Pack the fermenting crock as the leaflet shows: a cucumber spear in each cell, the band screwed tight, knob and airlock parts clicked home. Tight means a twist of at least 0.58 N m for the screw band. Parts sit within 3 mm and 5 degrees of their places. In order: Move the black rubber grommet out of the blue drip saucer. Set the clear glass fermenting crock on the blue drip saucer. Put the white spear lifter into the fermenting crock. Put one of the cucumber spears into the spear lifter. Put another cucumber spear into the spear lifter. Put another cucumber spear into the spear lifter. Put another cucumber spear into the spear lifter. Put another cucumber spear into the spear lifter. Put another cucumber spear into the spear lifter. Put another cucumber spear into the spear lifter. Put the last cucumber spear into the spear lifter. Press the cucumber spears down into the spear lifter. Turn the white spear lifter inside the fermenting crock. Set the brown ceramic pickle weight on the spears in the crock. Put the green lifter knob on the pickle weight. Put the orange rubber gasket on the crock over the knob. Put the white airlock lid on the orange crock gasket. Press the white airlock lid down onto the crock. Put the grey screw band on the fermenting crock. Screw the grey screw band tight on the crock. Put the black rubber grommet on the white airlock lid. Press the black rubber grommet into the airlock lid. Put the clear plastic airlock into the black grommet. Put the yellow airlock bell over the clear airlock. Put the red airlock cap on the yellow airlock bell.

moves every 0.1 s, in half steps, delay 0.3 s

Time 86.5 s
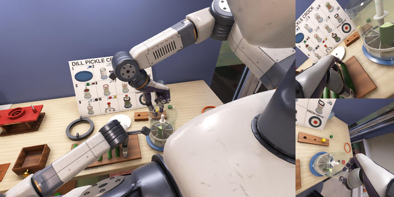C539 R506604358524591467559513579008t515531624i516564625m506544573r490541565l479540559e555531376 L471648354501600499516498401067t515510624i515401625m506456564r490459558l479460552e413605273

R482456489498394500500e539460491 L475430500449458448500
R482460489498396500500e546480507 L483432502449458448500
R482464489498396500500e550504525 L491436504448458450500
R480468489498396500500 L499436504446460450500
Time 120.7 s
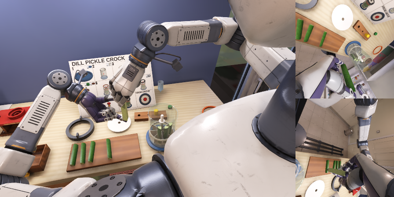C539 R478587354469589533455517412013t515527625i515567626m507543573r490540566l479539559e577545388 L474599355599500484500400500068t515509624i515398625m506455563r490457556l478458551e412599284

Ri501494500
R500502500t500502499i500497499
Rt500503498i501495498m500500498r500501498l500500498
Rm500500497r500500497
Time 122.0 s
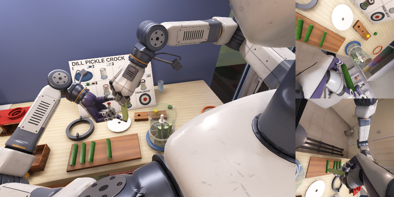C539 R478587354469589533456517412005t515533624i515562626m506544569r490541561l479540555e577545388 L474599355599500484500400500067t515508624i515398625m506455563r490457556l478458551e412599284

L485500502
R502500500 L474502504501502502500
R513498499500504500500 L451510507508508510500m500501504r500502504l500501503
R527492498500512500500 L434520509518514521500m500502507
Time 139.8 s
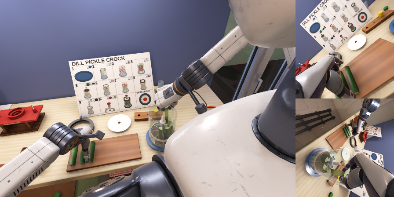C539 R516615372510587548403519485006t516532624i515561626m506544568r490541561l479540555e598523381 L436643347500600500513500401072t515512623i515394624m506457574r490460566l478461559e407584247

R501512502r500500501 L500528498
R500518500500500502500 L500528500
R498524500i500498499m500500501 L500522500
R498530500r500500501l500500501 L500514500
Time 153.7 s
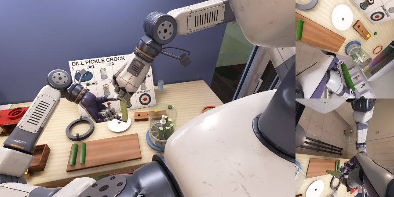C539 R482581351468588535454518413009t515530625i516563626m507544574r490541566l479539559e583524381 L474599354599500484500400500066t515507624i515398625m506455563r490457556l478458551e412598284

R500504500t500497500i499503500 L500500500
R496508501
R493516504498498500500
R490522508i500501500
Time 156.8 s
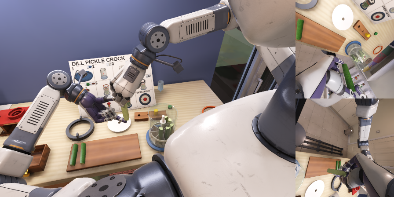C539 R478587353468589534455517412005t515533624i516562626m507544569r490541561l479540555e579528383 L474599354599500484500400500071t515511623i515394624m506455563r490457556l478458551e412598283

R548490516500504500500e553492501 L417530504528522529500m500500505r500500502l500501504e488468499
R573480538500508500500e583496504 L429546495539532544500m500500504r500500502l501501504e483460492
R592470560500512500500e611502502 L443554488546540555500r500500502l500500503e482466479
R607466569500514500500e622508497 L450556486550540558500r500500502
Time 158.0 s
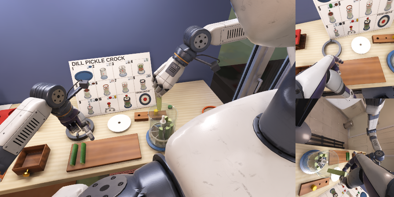C539 R510597373472588539442517420005t515533624i516562626m507544569r490541561l479540555e615535383 L439627349544585471542452423072t515512623i515394623m506456574r490459566l478461559e406588267

R500532498500500500500e495508505 L473546483533526535500
L486540490520516519500
R500502502 L495528497
R500500502
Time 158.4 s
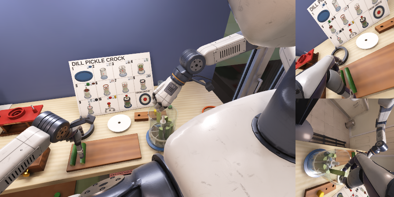C539 R510614373472588539442517420005t515533624i516562626m507544569r490541561l479540555e612542386 L428639346506600494529493405072t515512623i515394623m506456574r490460566l478461559e406582249

L498502500502500500500
hold
hold
hold
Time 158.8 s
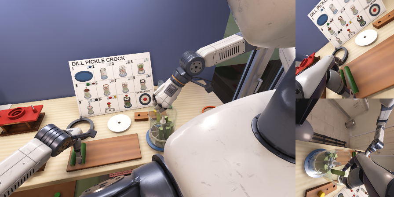C539 R510615373472588539442517420005t515533624i516562626m507544569r490541561l479540555e612542387 L427644346500600500525500403072t515512623i515394623m506456574r490460566l478461559e406581244

hold
hold
hold
hold
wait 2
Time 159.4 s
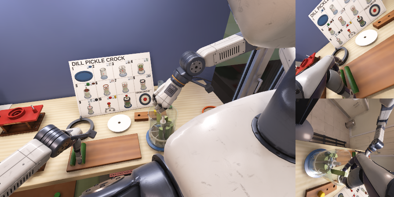C539 R510615373472588539442517420005t515533624i516562626m507544569r490541561l479540555e612543387 L427643345500600500525500403072t515512623i515394623m506456574r490460566l478461559e406580244

R500502502498506501500 L500508500
R497504503495510505500t501504499i500495499 L500518500
R498506501497510503500 L500526498
R500510500i500496499m500500501r499500501 L498528500500498500500
R500516500l500500501 L498528500
R500524500t500503499 L500524500
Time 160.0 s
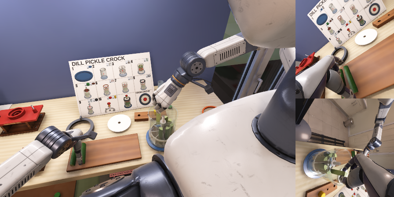C539 R510615373472588538438514423005t516533624i515562626m507544569r490541561l479540555e612543387 L427646345500600500525500403072t515512623i515394623m506456574r490460566l478461559e406581244

R500530500m500500501
R500534498r500500501 L500504500
R500536498
R500536498l501499501
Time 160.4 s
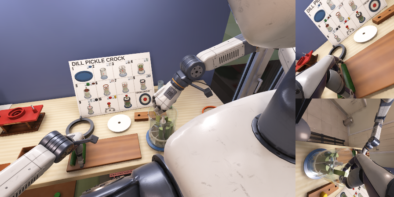C539 R510619373473588539437515423005t516533624i515562626m507544569r490541562l478540556e612544387 L427651345500600500525500403072t515512623i515394623m506456574r490460566l478461559e407583244

R500530498m499500501e491510504 L500500500
R500524498e495504503
R500516500e493506502
R500512500e500504502
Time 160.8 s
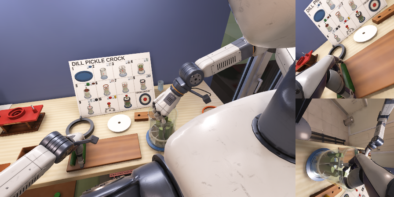C539 R510626373473588539437515424006t516532624i515562626m507544570r490541563l479540557e610547388 L427651345500600500526500403072t515512623i515394623m506456574r490460566l478461559e407583244

hold
hold
hold
hold
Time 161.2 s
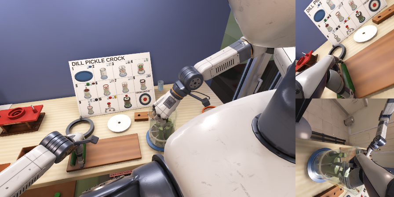C539 R510629373473588539437514423005t516532624i515562626m506544571r490541563l479539557e609548389 L427651345500600500526500403072t515512623i515394623m506456574r490460566l478461559e407583245

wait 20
Rt499502500i500497500 Lt500495501i499510502
Rt500501500i500499500 Li499512502
Rt500499500i500501500 Lt500495501i500511502
Rt501498500i500502500 Lt500492502i500506502
Lt501486503i501508502m500500498r500500498l501500498
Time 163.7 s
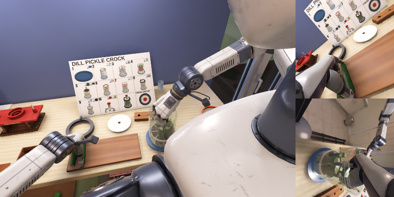C539 R510629373473588539437515424006t515532625i515562626m506544571r490541563l479539557e609548389 L427651345500600500526500403068t515511623i515398624m506456574r490460566l478461559e407583244

Rt500499500i500501500 Lt501482504i501513503m500500497r500500497
Lt500484503m500500497l501500497
Li500515502m500500497r500500497
R500498500 L500498500t499486503m500500497r500500497l501500497
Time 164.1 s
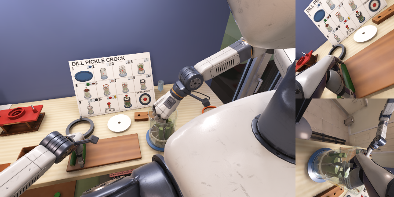C539 R510629373473588539437515424009t516530625i515563626m506544571r490541563l479539557e609548389 L427651345500600500526500403067t515509624i515400625m506456573r490460565l479461558e407583244

R500488500 L500488500
R500472500i499502500 L502472500497498497500m500500497r500500497l500500498
R500442500i500501500m500500501r500500502l500500501 L515456506487490486500t501485503m500500497l500500498
R495418497m500500502 L532444512476480473500
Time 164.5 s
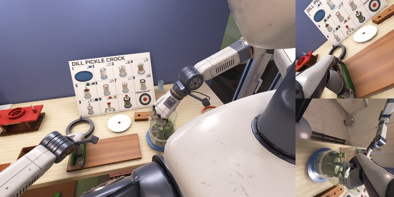C539 R510629373473588539437515424009t516530625i515563626m506544571r490541563l479539557e609548389 L427650345500600500526500403067t515510624i515400625m506456569r490460561l479461555e407583244

R476402482500494498500l500500502e492448490 L549436518464472460500m500500497r499499498l500499498
R455400466501490496500i500499500m500500502r500499501e459442492 L559432519456466452500
R435402453503488497500r500499501e436442493 L563432520451462449500
R428406447503486497500e426448492 L562434517449462446500t500485503m500499498r500499499l500499499
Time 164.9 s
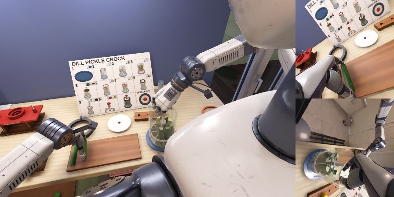C539 R509617372473588539437515423009t516530625i516564626m506544572r490541564l479539558e611544387 L431641346513599491534487407067t515509624i515400625m506456566r491460559l479461553e406584248

R427408443503486497500e420450489 L564434516449462446500
R429410444503486495500e419452484 L566434516449462446500
R435420447503488497500e424460481 L567436514451462447500r500499499l500499500
R441432455503488497500e431468479 L567436514449460446500
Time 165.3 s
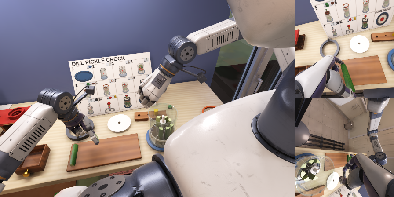C539 R497597363472588538445518418009t516530625i516563626m506544574r490540566l478539559e601533385 L445627349551581469543446428067t515509624i515400625m506455563r490459557l479459551e407590265

R455458466e448480485 L567438512449460446500
R469480476500494498500e462488489 L567438512451462447500
R482494487e481496495 L562444509456466452500
L556452508461470457500
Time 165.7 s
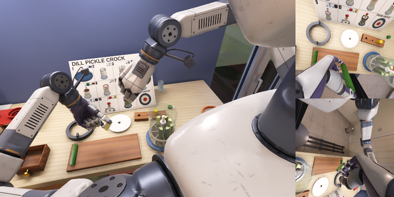C539 R485582353471588538452521415009t516530625i516563626m506544574r490540566l478539559e586525382 L460613351583545466532413463067t515509624i515400625m506455563r490458556l478458551e409593279

L540464506471478468500
L526476504482484479500
L512490501492492490500
hold
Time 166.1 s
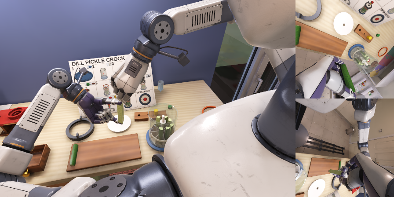C539 R481581350471588537454521414009t516530625i516563626m506544574r490540566l478539559e580523380 L472601354598508479507400494067t515509624i515400625m506455563r490458556l478458551e412597284

hold
hold
R497508503t499497500i499503500
R495516505
R490524508501498502500
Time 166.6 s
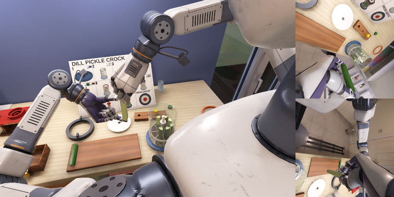C539 R481581350471588537454521414009t516530625i516563626m506544574r490540566l478539559e580523380 L475599354599500484500400500067t515509624i515400625m506455563r490458556l478458551e412598284

R487524511t500499500m500499500
R487522511
R489516510
R493510504
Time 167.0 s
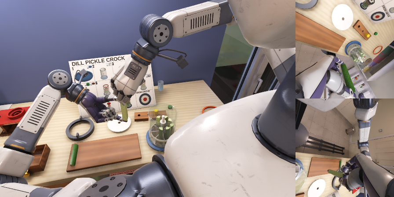C539 R480583351471588537454521414013t515527625i515566626m506544574r490540566l478539559e580525381 L474599354599500484500400500067t515509624i515400625m506455563r490458556l478458551e412598284

R498504501
hold
hold
Rt500506500i501493500
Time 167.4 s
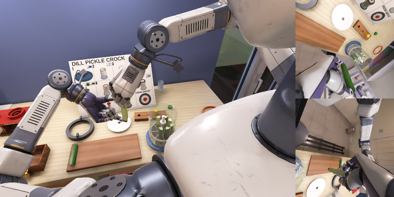C539 R478587353470588537455521413012t515527625i515566626m506543574r490540566l478539559e578527382 L474599354599500484500400500067t515509624i515400625m506455563r490458556l478458551e412598284

hold
Rt500506500
Rt500502499i500495498
Rt501504499i501493498m500500498r500500498l501500498
Ri501494498m500500497r500500497 Lt499485503r500499499
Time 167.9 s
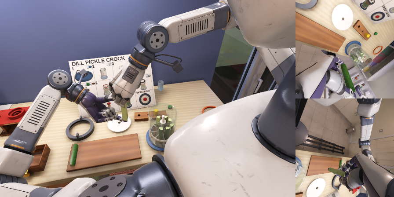C539 R478587353470588537455521413007t515531625i515562626m506543574r490540566l478539559e578527382 L474599354599500484500400500067t515509624i515400625m506455563r490458556l478458551e412598284

Rm500500497l501500497
Rt500504499m500500497r500501498
hold
Rm500500498r500501498l500501499
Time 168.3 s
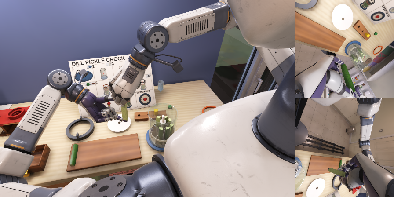C539 R478587353470588537455521413006t515531625i516561626m506543573r490540564l479539558e578527382 L475599354599500484501400500067t515509624i515400625m506455563r490458556l478458551e412598284

hold
Lt498489502i501510502
L498498500t499496501i500503501
Lt500501500i500499500
L496498501t500503499i499497500
L496498501t500504499i500496499
L489498503i500495498m500501505r500502504l501502502
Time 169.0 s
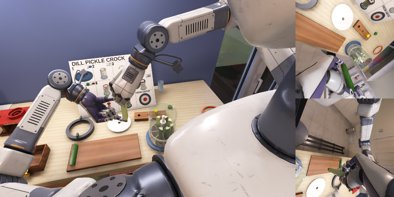C539 R478587353470588537455521413006t515531625i516561626m506544569r490541561l479540555e578527382 L474599354599500484501400500068t515510624i516400625m506455563r490457556l478458551e412598284

R502500500 L477500503t500501500i500498499m500501506r500501504l500501503
R512500501 L449504506503504505500t500499500i500497499m500500506r500502507l501502506
R526496502500494500500 L426512507510508511500m500500506
R551486519500480500500e551520517 L419528503525520525500i500498499m500500505r500500504l500500503e486464497
